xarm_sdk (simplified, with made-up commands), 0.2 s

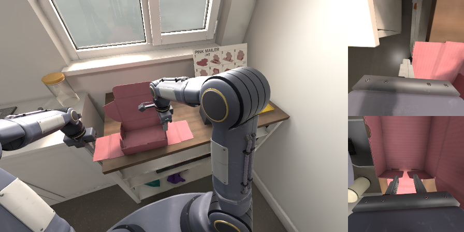R 465 -106 838, 1 0 -100, 100 6 2, 40. L 489 264 771, 0 0 -100, -5 -100 0, 0. Base. Head -18 47. Camera 47 -24 1357, 65 -21 -73, -31 -95 0
right.set_servo_cartesian([464.5, -106.4, 838.0, 179.1, -0.1, 93.5])
right.set_gripper_position(312)
left.set_servo_cartesian([488.8, 264.4, 771.0, -180.0, 0.0, -2.8])
left.set_gripper_position(0)
base.move(0.0, 0.0, 0.0)
head.move(-18.0, 46.9)

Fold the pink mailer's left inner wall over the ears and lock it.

right.set_servo_cartesian([465.0, -110.5, 831.4, 179.6, 0.0, 93.4])
right.set_gripper_position(317)
left.set_servo_cartesian([489.9, 253.4, 769.9, -180.0, 0.0, -2.9])
left.set_gripper_position(4)
base.move(0.1, 0.0, 0.0)
head.move(-17.8, 46.9)
